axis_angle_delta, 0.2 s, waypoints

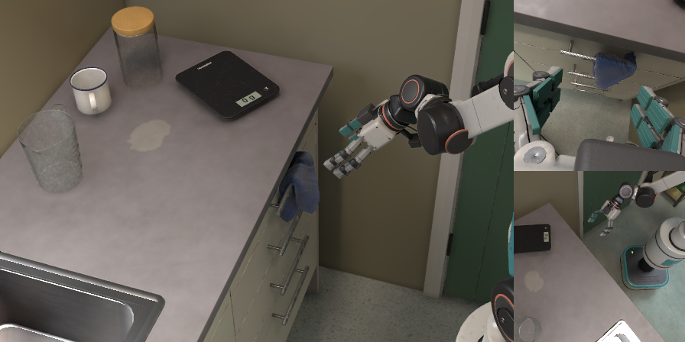R 3 -573 939, 37 -52 -77, -82 -58 0, 100. Camera 853 493 2198, -37 -62 -69, -83 55 -5

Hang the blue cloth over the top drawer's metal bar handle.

done
